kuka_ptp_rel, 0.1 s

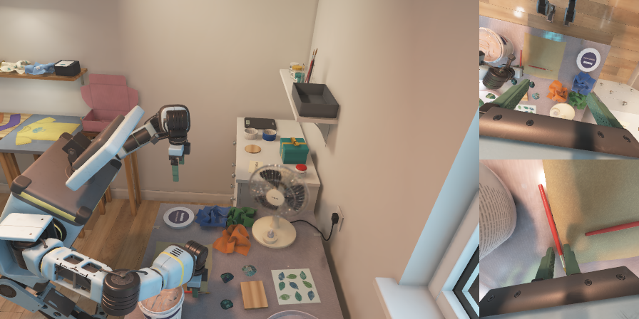R joints 122 27 -106 88 -89 73 -119, 557 -136 13, 0 0 -100, 0 100 0, 19. L joints 150 23 -76 86 -64 115 -108, 461 105 406, 0 0 -100, 0 100 0, 110. Torso joints 336. Base. Camera 683 -988 1129, 1 86 -52, 100 3 6

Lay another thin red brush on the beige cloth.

R: GRIP(14.9)
